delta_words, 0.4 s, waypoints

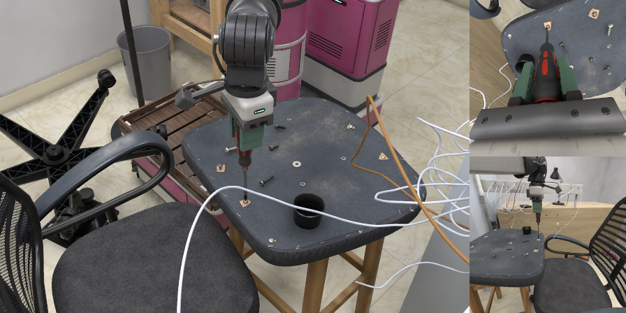R 13 563 648, 0 100 0, -41 0 91, 30. Camera 1399, -1 69 73, 100 1 0

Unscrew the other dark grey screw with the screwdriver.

R right 2 cw 55 close 30
